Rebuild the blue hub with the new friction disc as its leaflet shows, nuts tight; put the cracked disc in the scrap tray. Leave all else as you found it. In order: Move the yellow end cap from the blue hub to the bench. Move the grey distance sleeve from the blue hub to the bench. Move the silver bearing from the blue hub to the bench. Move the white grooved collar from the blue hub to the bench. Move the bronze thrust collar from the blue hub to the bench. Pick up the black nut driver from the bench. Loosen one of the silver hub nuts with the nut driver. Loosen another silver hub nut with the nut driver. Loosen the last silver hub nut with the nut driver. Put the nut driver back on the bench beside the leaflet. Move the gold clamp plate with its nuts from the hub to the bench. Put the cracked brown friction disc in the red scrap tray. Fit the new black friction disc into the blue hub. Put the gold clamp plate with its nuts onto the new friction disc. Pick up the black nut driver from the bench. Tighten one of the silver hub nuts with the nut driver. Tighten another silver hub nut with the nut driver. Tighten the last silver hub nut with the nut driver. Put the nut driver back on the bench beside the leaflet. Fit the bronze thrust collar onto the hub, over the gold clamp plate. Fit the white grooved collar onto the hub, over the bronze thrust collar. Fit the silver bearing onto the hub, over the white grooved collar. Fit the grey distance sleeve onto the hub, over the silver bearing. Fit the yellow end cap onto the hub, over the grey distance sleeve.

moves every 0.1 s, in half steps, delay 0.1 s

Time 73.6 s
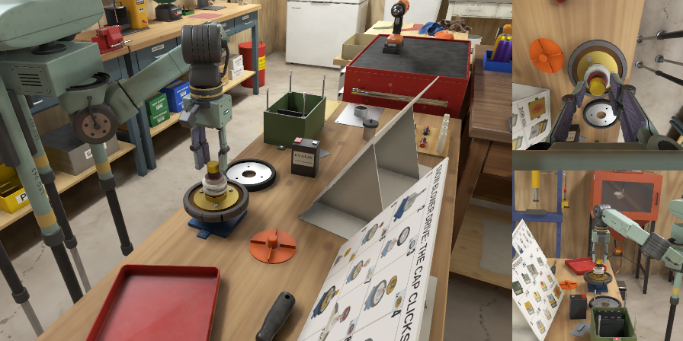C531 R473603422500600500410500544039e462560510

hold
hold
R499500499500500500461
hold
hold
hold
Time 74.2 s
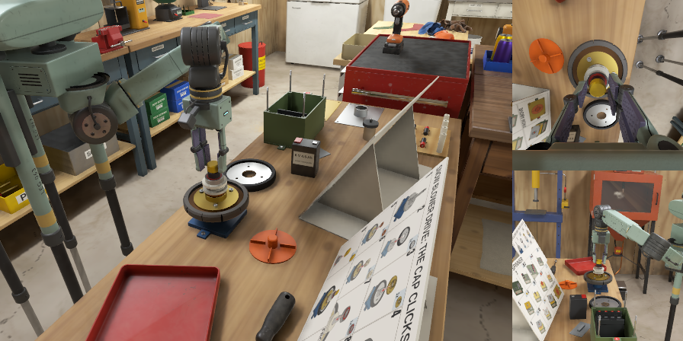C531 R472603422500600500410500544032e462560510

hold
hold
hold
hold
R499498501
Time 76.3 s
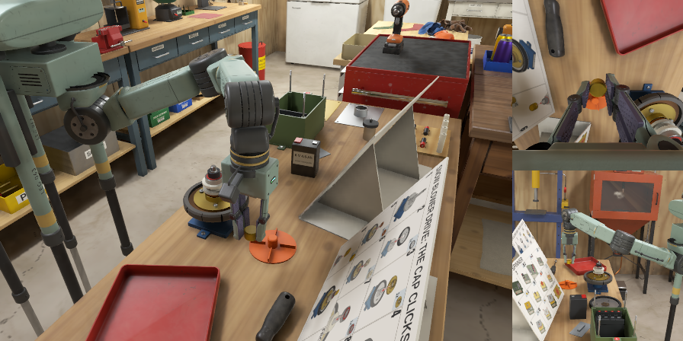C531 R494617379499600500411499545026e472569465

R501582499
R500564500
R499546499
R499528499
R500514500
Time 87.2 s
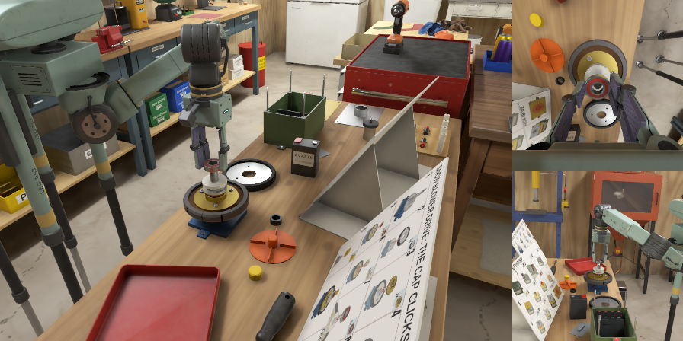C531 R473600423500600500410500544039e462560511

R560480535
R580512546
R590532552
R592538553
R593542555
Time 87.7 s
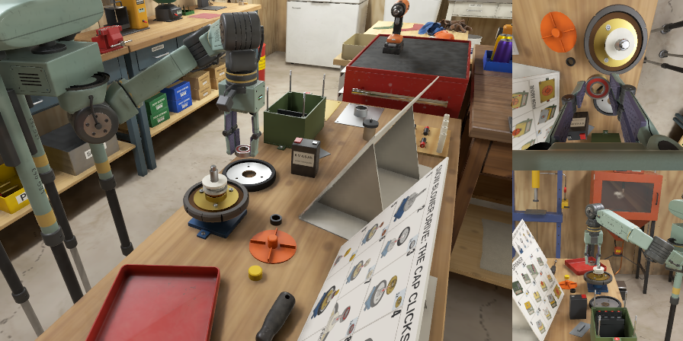C531 R492600434499600500410500544039e461563515

R593542555
R589550551
R580562546
R561582534
R534598520
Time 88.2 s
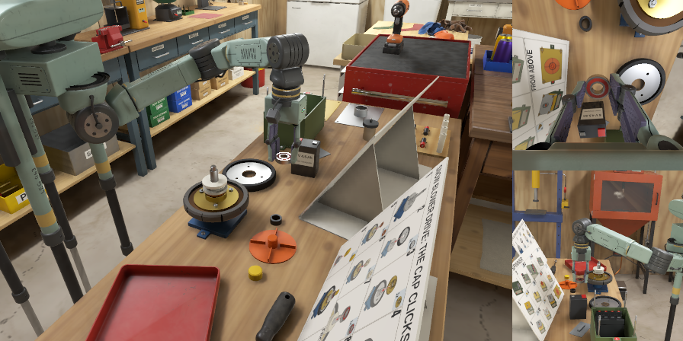C531 R515614447499600500410499544039e463573518

R515600508
R503586500
R499566499
R500544500
R500524500
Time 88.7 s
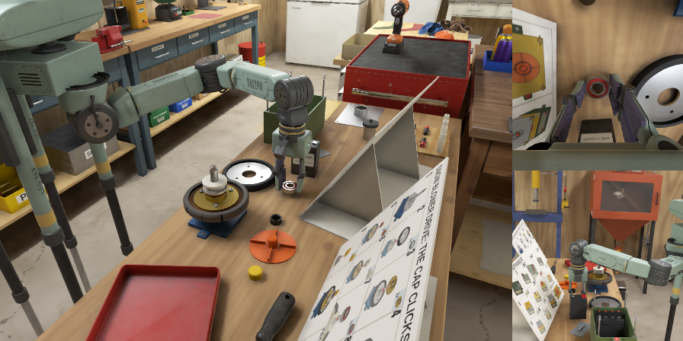C531 R518636449500600500410500544039e465584521

R500510500
hold
hold
R499500499500502500528
hold
R500500500
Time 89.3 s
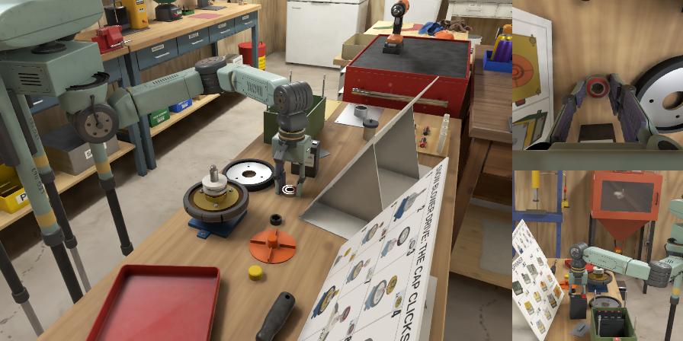C531 R518638449500600500411500545039e465586522

hold
hold
hold
hold
hold
hold
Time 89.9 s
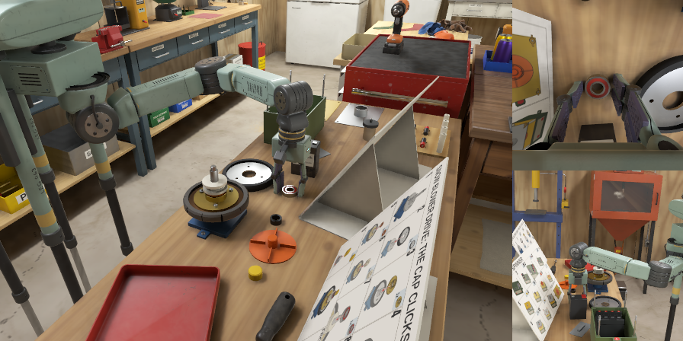C531 R518638449500600500411500545054e465586522

hold
hold
hold
R500486500
R500462500
R500436500
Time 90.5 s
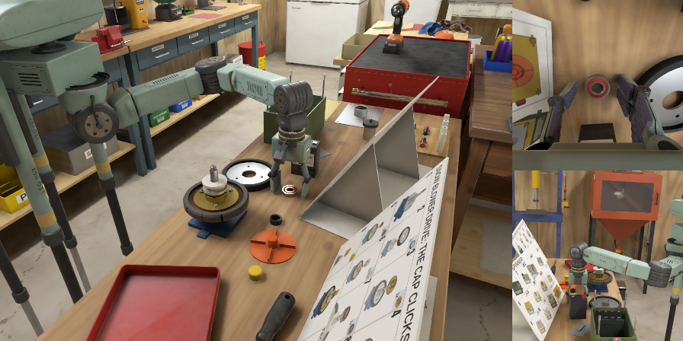C531 R518637449500600500411500545068e465585522

R499418499
R484410491
R465408479
R443420467
R426436457
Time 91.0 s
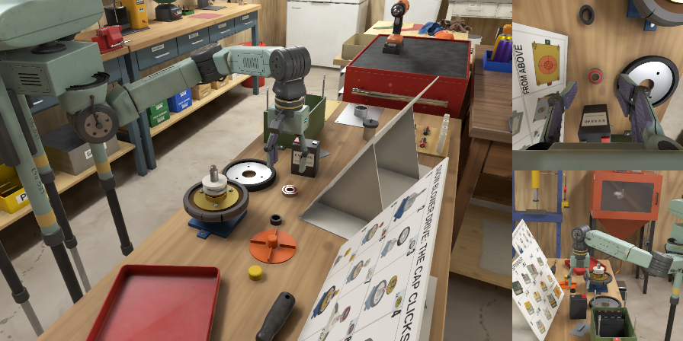C531 R514616447501600500411501545068e463575519

R415450450
R414458452
R413460451
R410458448
R412464448
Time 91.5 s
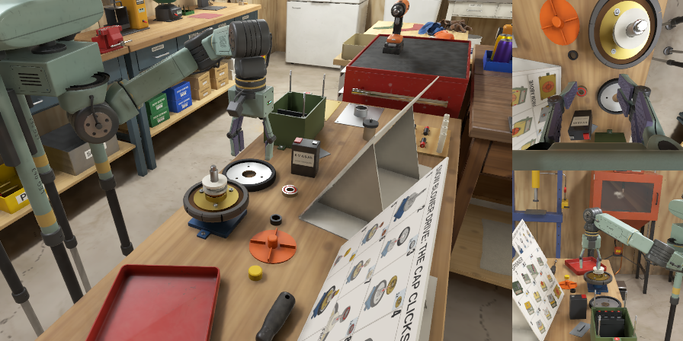C531 R492601434501600500411501545068e461564516

R411472446
R427502458
R461542478
R488568492
R499574499
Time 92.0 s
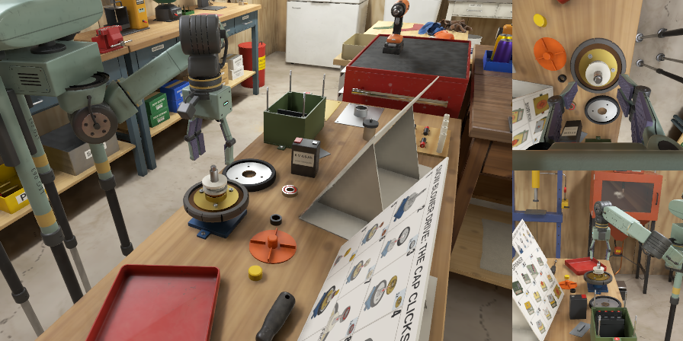C531 R473600423501600500411501545068e462559510

R499566499
R500552500
R500534500
hold
R500502500
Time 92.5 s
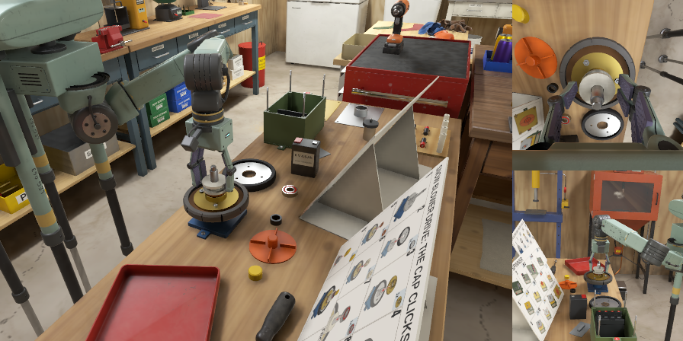C531 R472615423500600500411500545068e464566512

hold
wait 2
R500500500500500500460
R500500500500500500460
R500500500500500500460
R500500500500500500460
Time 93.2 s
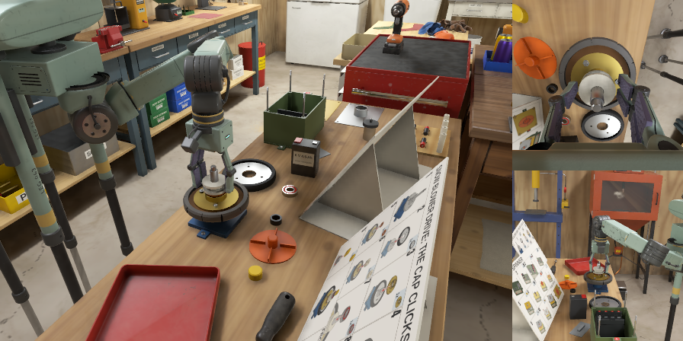C531 R472616423500600500411500545064e464566512

R500500500500500500460
R499500501501500501490
R499500501501500501490
R499500501500500500490
R499498501
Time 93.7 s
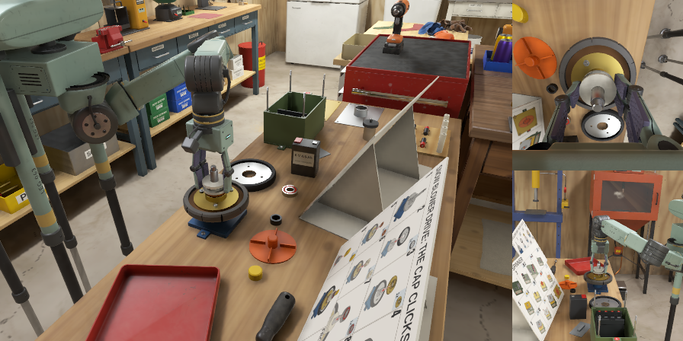C531 R473616423500600500411500545054e464566512

R499486501
R499470501
R499452501
R499438501
R499430501
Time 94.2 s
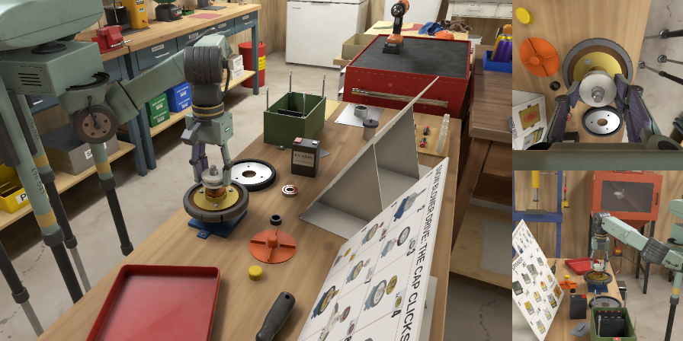C531 R473610423500600500411500545054e463564512

R500430494
R504454466
R511484434
R513516412
R514536404
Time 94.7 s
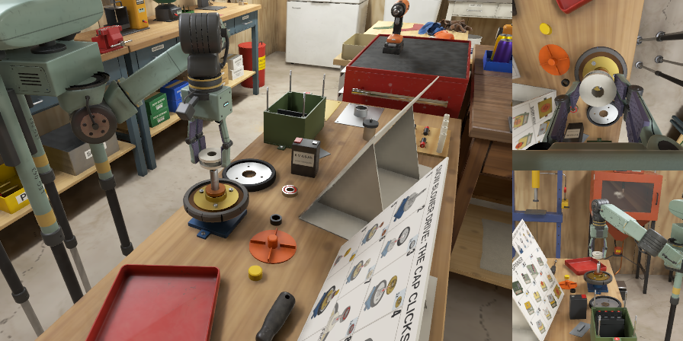C531 R474596416500600500411500545054e464557503

R514548407
R514558410
R510572426
R509588446
R506600470
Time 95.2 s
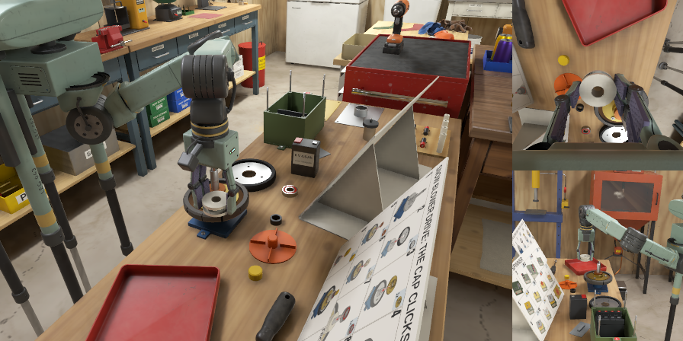C531 R477610392500600501411499545054e470562481

R501602490
R499588499
R499572501
R500550500
R501532501
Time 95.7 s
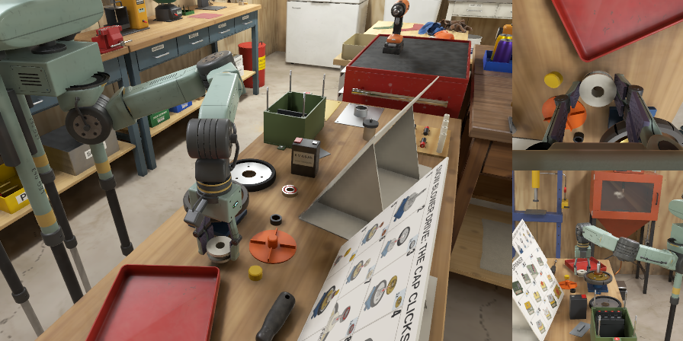C531 R477633388500600500411500545054e474572478

R500514500500500500500
hold
hold
hold
R499500501500500500510
hold
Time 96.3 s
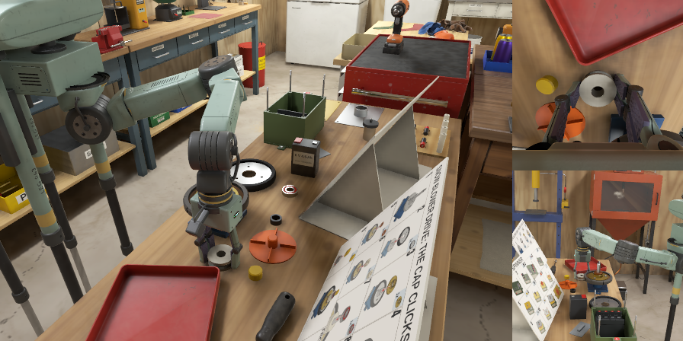C531 R477638388500600500410500545054e475574478

R500500500
hold
hold
hold
R500486500
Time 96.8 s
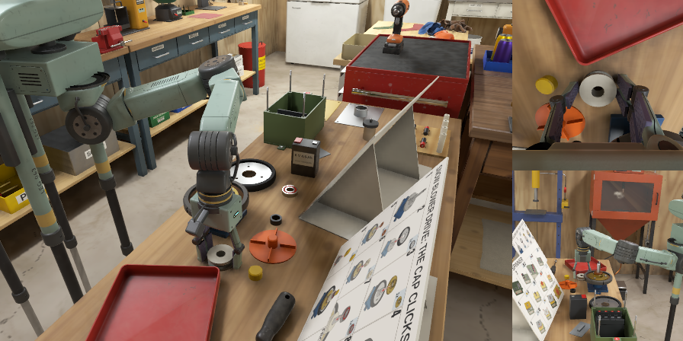C531 R477638388500600500410500545064e475574479

R500462500
R500434500
R500414500
R500402508
R498396520
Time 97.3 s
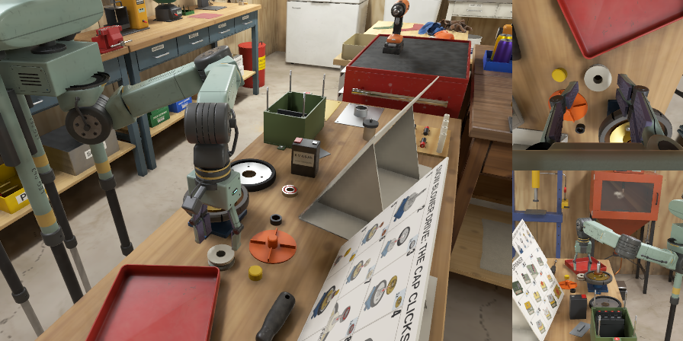C531 R477623388500600500410500545064e473569479

R494402543
R489422569501500501500e486480555
R489436590e490500574
R489448598e486502581
R488460600e479500586
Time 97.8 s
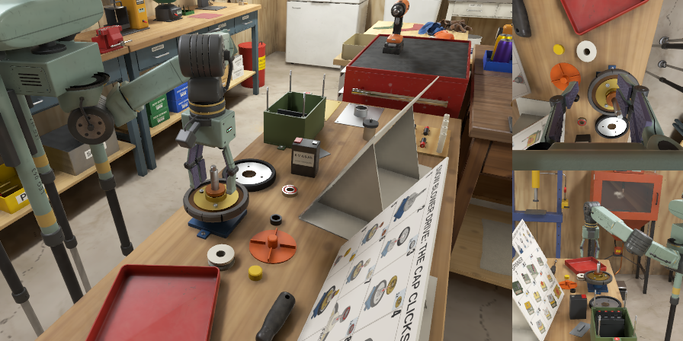C531 R475601405500600499411500545064e469561490

R485478597
R490512574
R495550536
R498574509e501520520
R500578500e502516513
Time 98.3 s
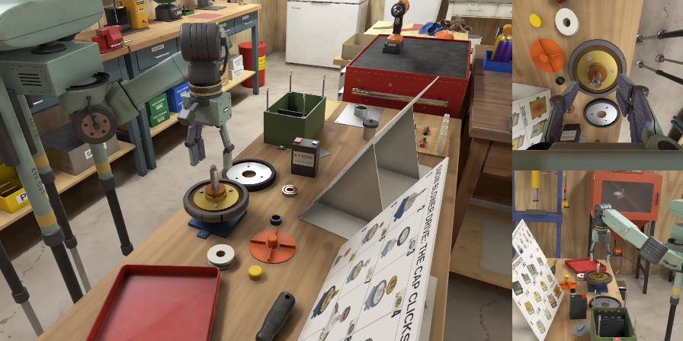C531 R472603423500600500411500545064e464564510

R500568500e505520510
R500552500
R500532500
R500514500
hold
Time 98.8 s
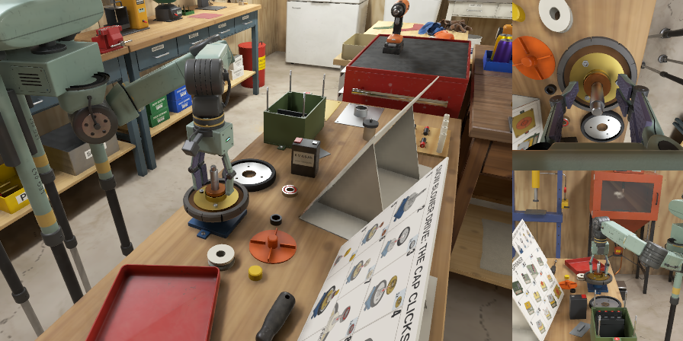C531 R472617423500600500411500545064e465569512

R500500500
hold
R500500500500500500460
R500500500500500500460
R500500500500500500460
R500500500500500500460
R500500500500500500460
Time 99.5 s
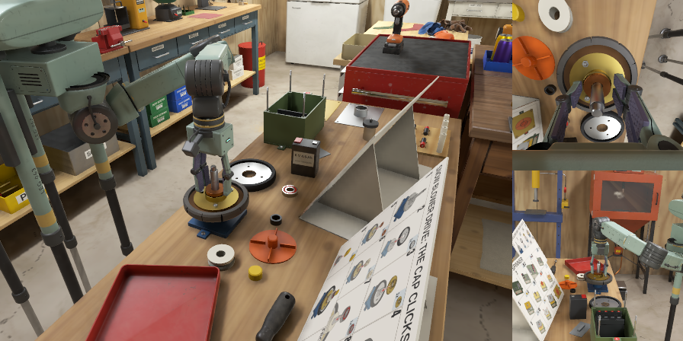C531 R473618423500600500410500545048e465569512

R500500500500500500460
R500500500500500500490
R500500500500500500490
R500492500500500500490
R500478500
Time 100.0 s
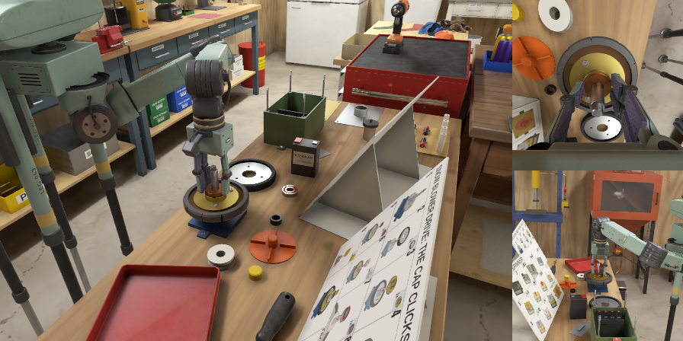C531 R473617423500600500410500545043e465569512

R500460500
R500442500
R500430500
R500426500
R513434506
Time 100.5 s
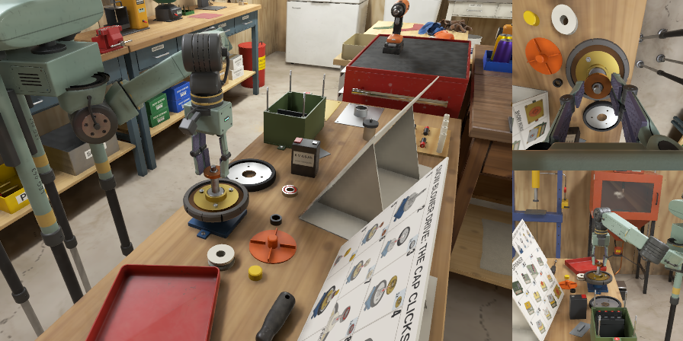C531 R473604423500600500411500545043e464564511

R536458519
R563488532
R581520538
R589544542
R586552542
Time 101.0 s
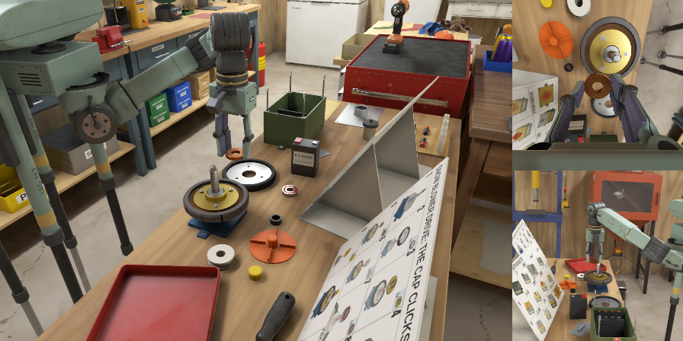C531 R487599430499600500410499545043e463563512

R578562539
R565580532
R544596520
R520604510
R506600503
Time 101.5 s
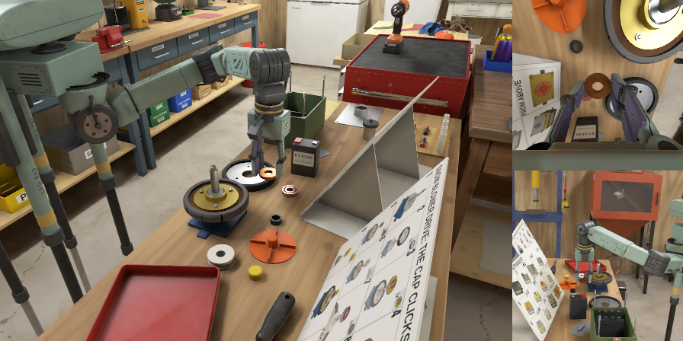C531 R504620438499600500410499545043e465575517

R500584500
R499560499
R497540500
R500524500
R500508500
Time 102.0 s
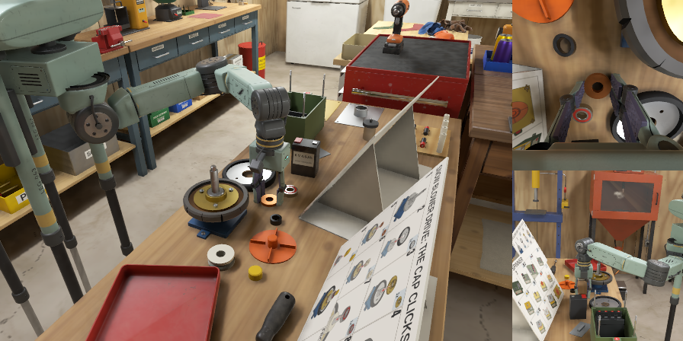C531 R504638438500600500410500545043e466585520

hold
hold
R500500500500500500511
hold
hold
hold
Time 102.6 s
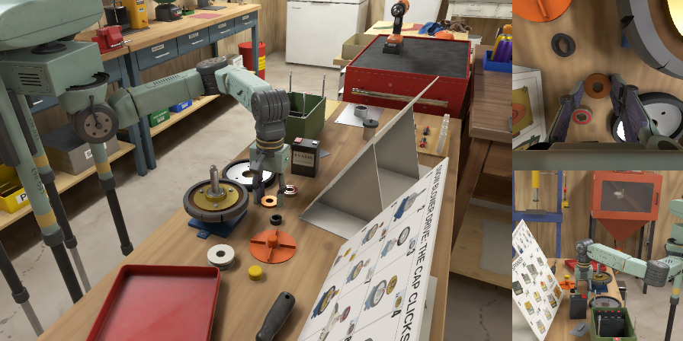C531 R504638438500600500410500545047e466586520

hold
hold
R500486500
R500464500
R500440500499500501500
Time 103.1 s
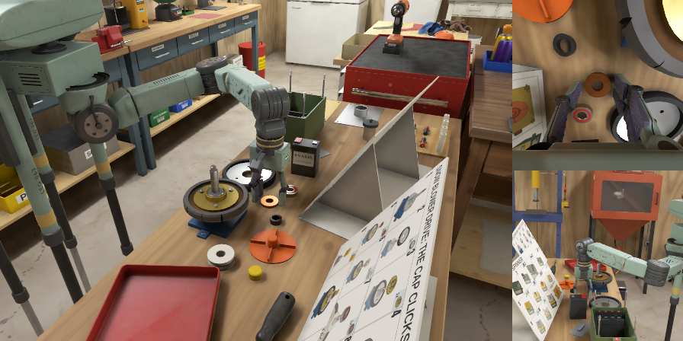C531 R504636438500600500410500545054e466585520

R501422499496500504500
R502416483493500507500
R503420455492500509500
R506442427491500510500
R507472406489500512500
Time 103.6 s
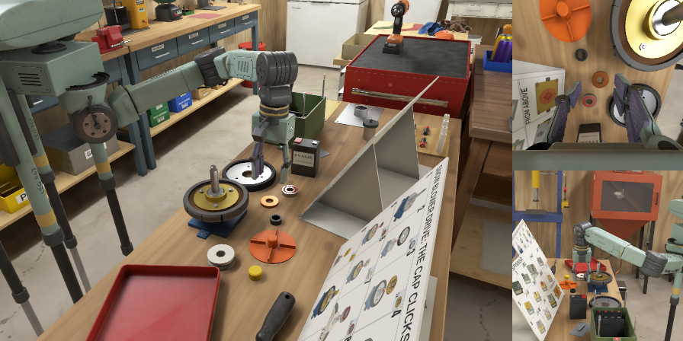C531 R505616432494600495411497545054e467577515

R506494395488500513500
R506500392488500513500
R507502391488500513500
R509504392486500512500
R507504391485500513500
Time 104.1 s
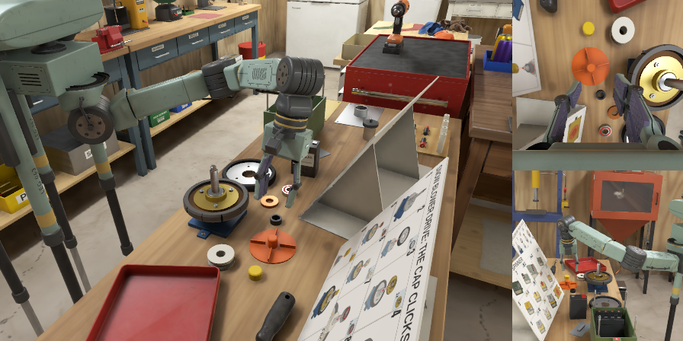C531 R507614404481597485412490546054e475578492

R507502393485500513500
R507502393486500512500
R507504391486500512500
R507508391486500512500
R508516396488500511500
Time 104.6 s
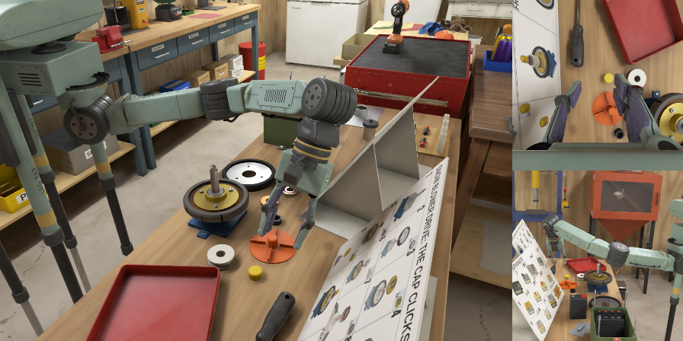C531 R508614374468591473414484548054e476582464

R507536412489498509500
R505564437490498508500
R505572467493498505500
R505562488496500502500
R503542497497500500500
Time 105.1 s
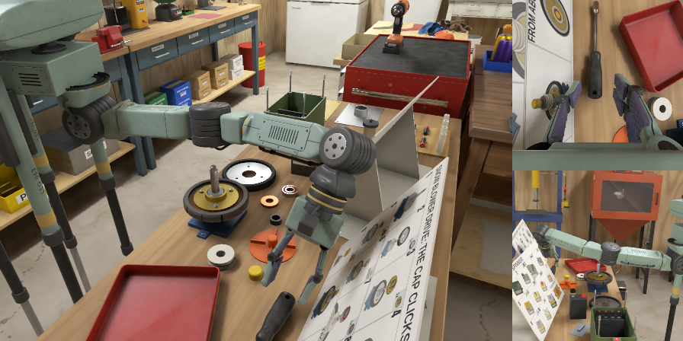C531 R509627357461585466415480549054e471589442

hold
R501504501
hold
hold
hold
R491514492500500500491
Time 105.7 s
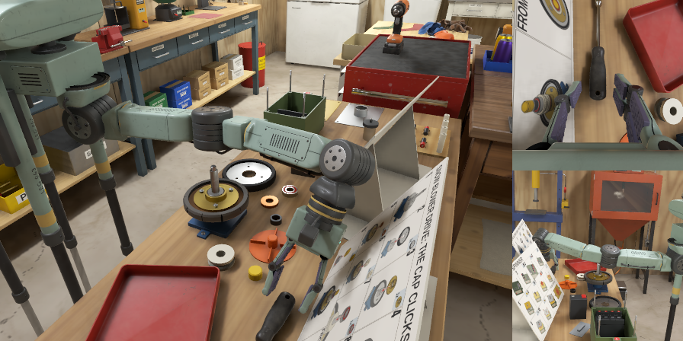C531 R510631357461585465415481549054e472592443

R485528487
R484532485500502500500
R488522489
R491512495
R497504500
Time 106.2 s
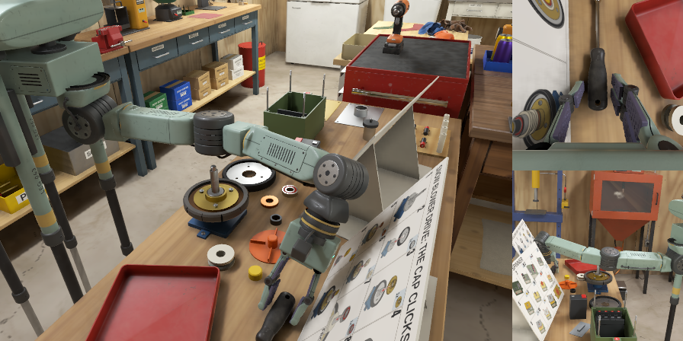C531 R507637354461585465415481550045e472596443

R500502500
hold
R500502500
R500502500500500500486
hold
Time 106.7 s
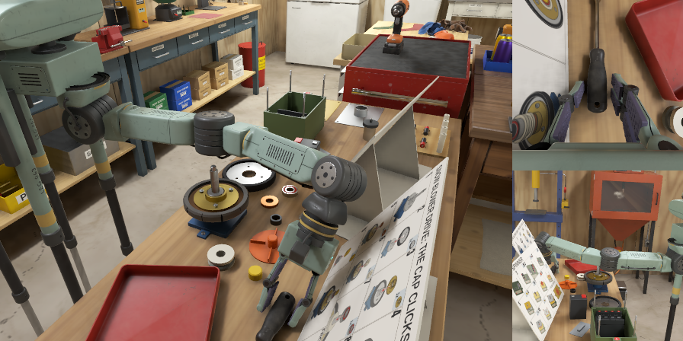C531 R506637354461585465415481550045e472596444

hold
hold
hold
R500500500501500501497
hold
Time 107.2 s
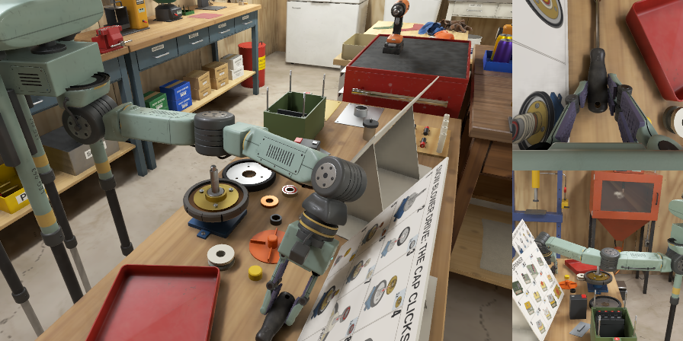C531 R507637354461585465415481550032e472596444

hold
R500500500500500500496
R500500500500500500509
hold
hold
hold
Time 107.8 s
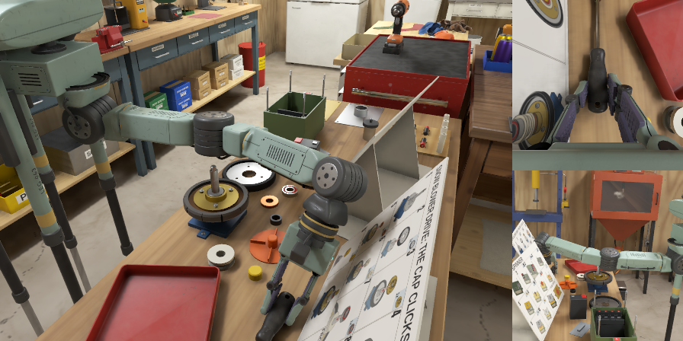C531 R507637354461585466415481549032e472596443

hold
R500490500494498503500
R500478500490496505500
R500464500486494506500
R499456499483492509500
R495452493479490511500
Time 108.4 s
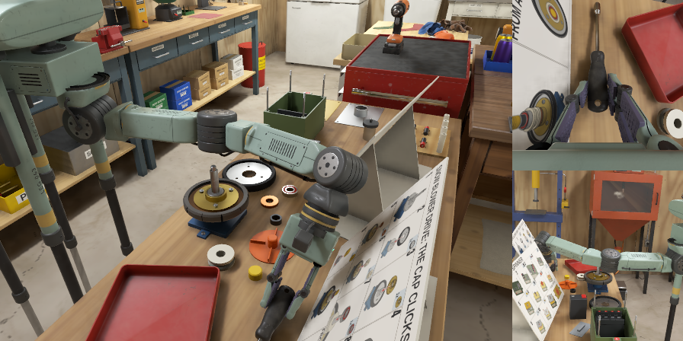C531 R506631354459581458414481548032e473596447

R492450490478490510500
R491448489478490510500
R491448486476490511500
R489454485478490510500
R489460485479492508500
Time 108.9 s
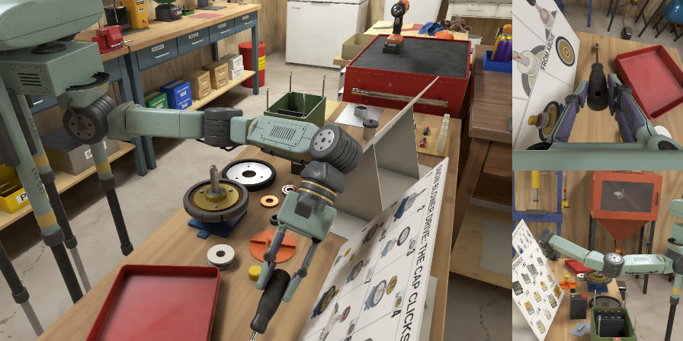C531 R504618351457567439411483543032e476598457

R491468486482494505500
R492478488486496504500
R495488493
hold
R501500501499500501500
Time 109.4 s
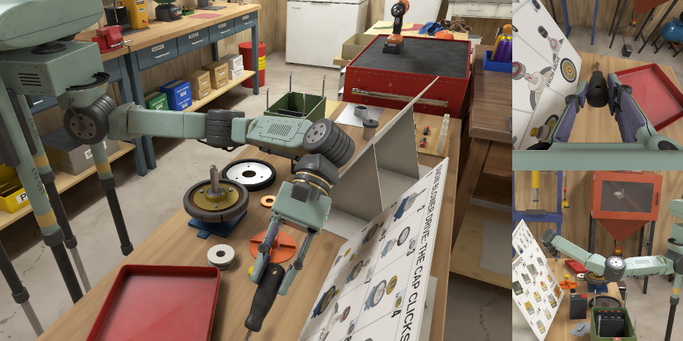C531 R502612348458558430410485541032e477601462

R500500500
R500500500500500500490
hold
hold
hold
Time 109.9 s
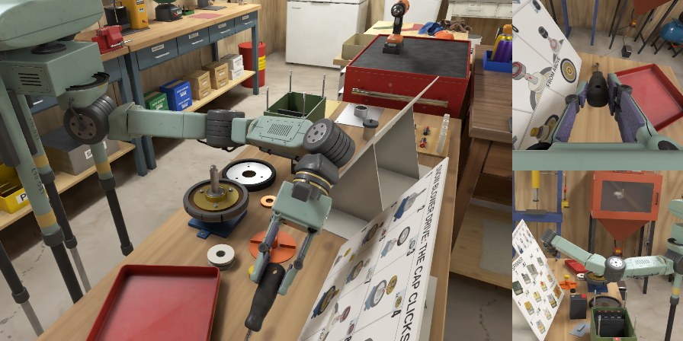C531 R502612348458557430410484541032e477601462

hold
hold
R500496500
R499482507500502497500
R496460513501504493500
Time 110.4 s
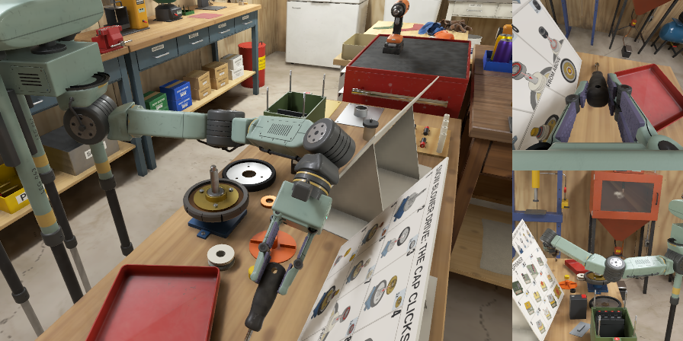C531 R502611348458557430410484542031e477601462

R494436519499510483500
R490420520499516475500
R486408530498522469500
R481406542499530462500
R476418559499540453500
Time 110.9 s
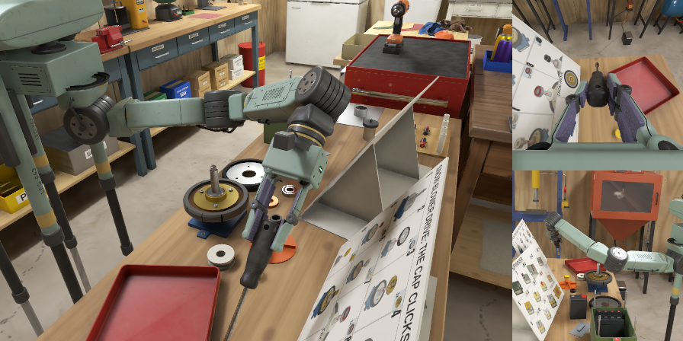C531 R500592355461566436416503554031e477589463

R471434574500548446500
R466450582503556440500
R460456586507566439500
R457462583510574439500
R459468579511576446500
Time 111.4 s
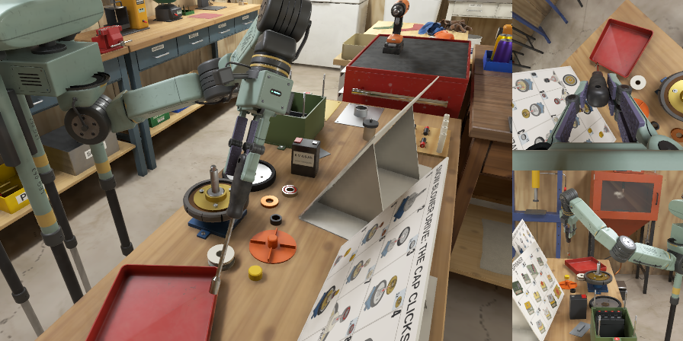C531 R491576376475586455466535587031e475574472

R457472577517580451500
R454476580519582455500e482454529
R453480584522582461500e477450541
R454486590525580466500e476454548
R460494583523566475500e476458551
